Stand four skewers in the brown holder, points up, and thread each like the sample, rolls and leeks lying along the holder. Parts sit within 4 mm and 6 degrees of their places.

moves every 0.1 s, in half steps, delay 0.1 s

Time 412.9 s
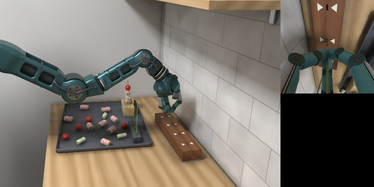C520 R529610517518596522404512527000t500493652i507504652m493504652e442580490

R512498518485502504500
R510500517485502504500
R510502514485502504500
R507504512486502503500
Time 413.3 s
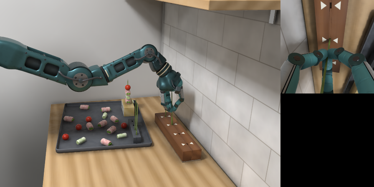C520 R531610520514598510404511527000t500493652i507504652m493504652e445571496

R503506509492502502500
R504510505494500501500
R503516502
R500522500
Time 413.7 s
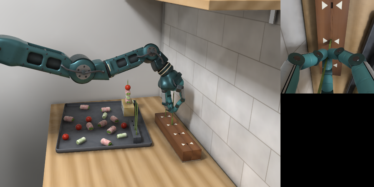C520 R532612521513599504404511527000t500493652i507504652m493504652e447565499

R500524500
R500522500
R500520500
R500518500
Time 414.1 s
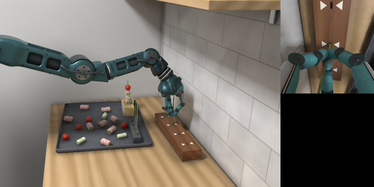C520 R532617521513599504404511527000t500493652i507504652m493504652e447565499

R500510500
R500504500t500504498i495496497m506496496
Rt500501499i498499499m502499499
R500502500t500499500i501500500m499500500
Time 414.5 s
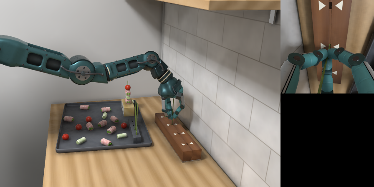C520 R532619521513599504404511527000t500492652i507504652m493504652e446566499

Rt500499500i501501500m499501500
Rt500498500i502501500m498501500
Rt500498500i502501500m498501500
Rt500496500i504502500m497502500
hold
Rt500497500
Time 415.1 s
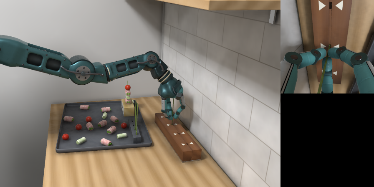C520 R532619521513599504404511527007t500488652i510506652m490506652e446566499

hold
hold
hold
R500490500t500496500i504502500m496502500
R500474500
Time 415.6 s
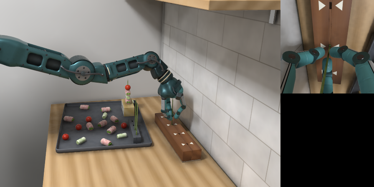C520 R532619521513599504404511527011t500486652i512507653m488507652e446566499

R500446500
R500420500
R497406501
R491406499499502502500
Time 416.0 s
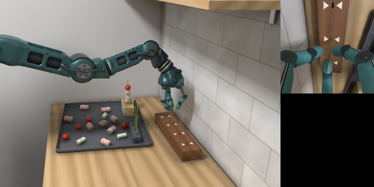C520 R532606521513599504405512527019t500482652i516509653m485509652e447564499

R473422497
R453446495498504506500
R427474494498506511500
R407492491498506511500
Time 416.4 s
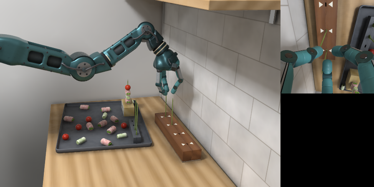C520 R525591521511599503405510529019t500482652i516509653m485509652e447563501

R397502488497506512500
R397502488497506512500
R409502492497506512500
R426504491497506512500
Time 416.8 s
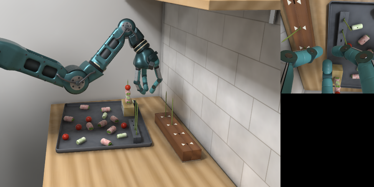C520 R503590518505600502406504533019t500482652i516509653m485509652e440576502

R453504495
R476502496
R491502499
hold
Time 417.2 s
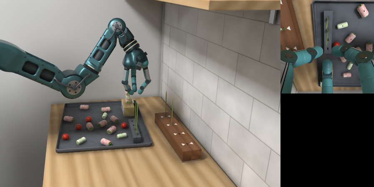C520 R494591518501600501406500535019t500482652i516509653m485509652e436580502

R500500500
hold
hold
R500506500
R503512499499502502500
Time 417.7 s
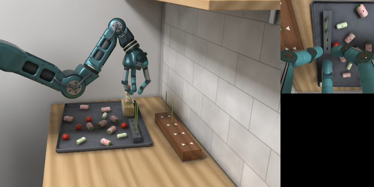C520 R494591518500600500406500535019t500482652i516509653m485509652e436580502

R504526501
R506540502
R502558501
R500568500
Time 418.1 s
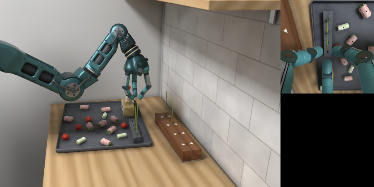C520 R495598518499600500407500536019t500482652i516509653m485509652e435582502

R498574499
R498572499
R498562499
R498550499
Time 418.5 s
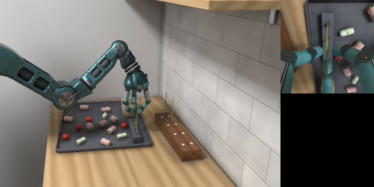C520 R495613518499600500407499536019t500482652i516509653m485509652e430590499

R500530500
R500514500
hold
hold
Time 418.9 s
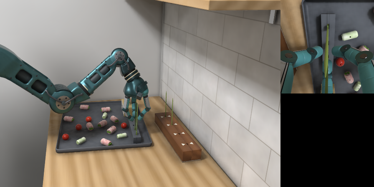C520 R495619518499600500407500536019t500482652i516509653m485509652e427593498

Rt500502500i497498500m502499500
Rt500504500i495497500m504498500
Rt500504500
Rt500504500i495497500m504498500
Rt500504500i495497500m504498500
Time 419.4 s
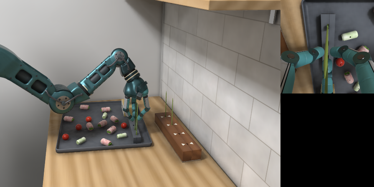C520 R495619518500600500407500536012t500485652i512507653m487507652e427593497

Rt500504500i495497500m504498500
Rt500504500i495497499m504497500
Rt500504500i496498499m504497500
Rt500504501m505497500
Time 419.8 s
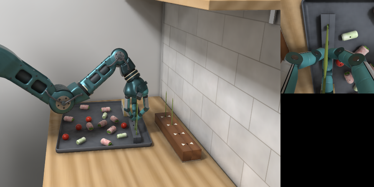C520 R495619518500600500407500536002t500490652i507504653m491505653e427593497

Rt500502499i496498498m504498498
Rt500505496i492495495m508496494
Rt500506495i490494494m509495493
Rt500505497i493496496m506496496
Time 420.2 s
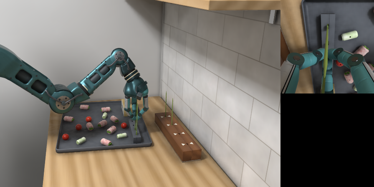C520 R495619518500600500407500536000t500491652i505503652m493504652e427593498

Rt500504498i495497497m505497497
Rt500501499i499499499m502499499
Rt500499500i501500500m499500500
Rt500499500i501501500
Rt500498500i502501500m498501500
Rt500498500i502501500m498501500
Rt500495500i506503500m495503500
Rt500497500i506503500
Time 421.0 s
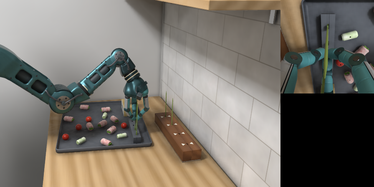C520 R495619518500600500407500536003t500488652i507504652m491505652e427593497

Rt500498500
Rt500499500
hold
hold
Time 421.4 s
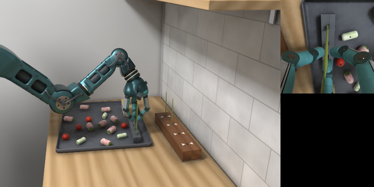C520 R495619518500600500407500536014t500485652i513507652m487508653e427593498

Rt500502500i498499500m503499500
Rt500504500i496498500m504497500
R501500503t500504500
Rt500504500i495497500m505497500
R500500500t500504500i495497500m505497500
Rt500504500i495497500m505497500
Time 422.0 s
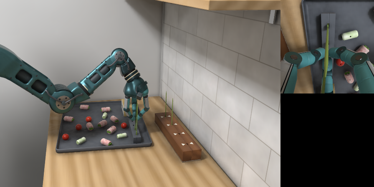C520 R495619518500600500407500536005t500489652i509505653m491505653e427593498

Rt500505500
Rt500502498i496497497m505497497
Rt500505496i492495494m509495494
Rt500505496i491495493m510495493
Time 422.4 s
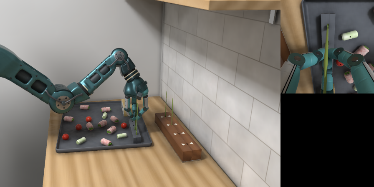C520 R495619518500600500407500536000t500491653i507504653m493504653e427593498

Rt500506497i492495495m508495495
R500498500i493496496
R500492500
R500480500
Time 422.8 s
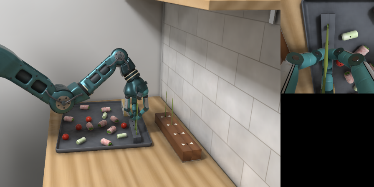C520 R495618518499600500407500536000t500491652i506503652m494503652e427593498

R500460500
R502442501
R502432501
R500434500
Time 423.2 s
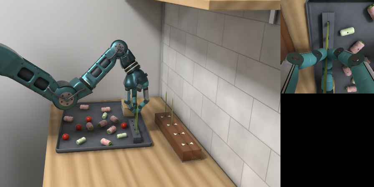C520 R495609518500600500407500536000t500491652i506504652m494503652e430590499

R500452500
R501472498
hold
R500496500
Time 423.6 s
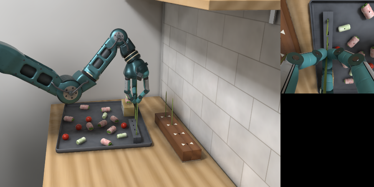C520 R495600518500600500407500536000t500491652i506504652m494503652e433585501

hold
hold
R507488497501500498500
R516476491504498498500i494495496m507495495
R540466476509496494500i494495496m507495495
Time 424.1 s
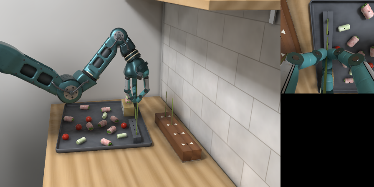C520 R495599518500600500407500536000t500491652i506504652m494503652e434584501

R566464463513494487500i494495496m507495495
R591476451518492483500i494495496m507495496
R607492442522490481500i494495496m507494496
R611500440523488480500t500506497i494494496m507494496
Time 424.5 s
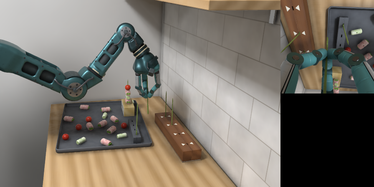C520 R509593511507599509405504532000t500491652i506504652m494504652e441579494

R603502444523490480500i494494496m507494495
R577514458518492483500i494494496m507494495
R551528471513496487500i494494496m507494495
R525554488i494494496m507494495
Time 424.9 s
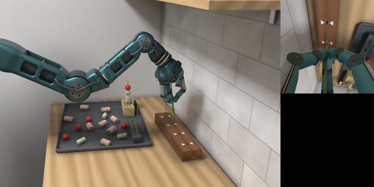C520 R530593500518595525404511526000t500491652i506504652m494504652e447575481

R509570497i494494496m507494495
R502560501i494494496m507494495
R500536500i494494496m507494496
R500516500i494494496m507494496
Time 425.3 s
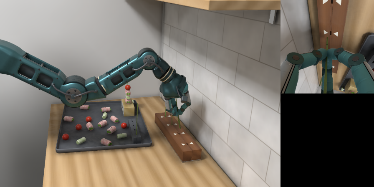C520 R533605498520594528404513526000t500491652i506504652m494504652e444579479

Ri494494496m507494496
Ri494494496m507494495
Ri494494496m507494495
Ri494494496m507494495
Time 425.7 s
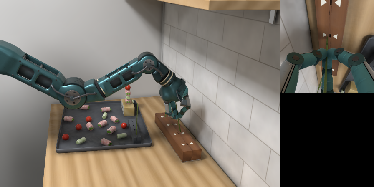C520 R534607498521594528404513526000t500491652i506504652m494504653e444580479

R498502499i494494496m506494495
R498504499i494494496m506494495
R498506499503500499500i494494496m506494496
R498506499t500507497i494494496m506494496
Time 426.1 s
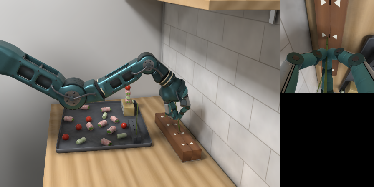C520 R533608498521594528404513526000t500491652i506504652m494504652e444581479

R499504497i494494496m506494496
R498504496i494494496m507494495
R496504495i494494496m507494495
R496504495i494494496m507494495
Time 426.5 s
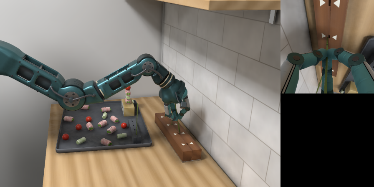C520 R533609498521593529404513526000t500492652i506504652m493504652e443581478

R498502496i494494496m507494496
R498502496i494494496m507494496
R498502496i494494496m507494496
Ri494494496m507494495
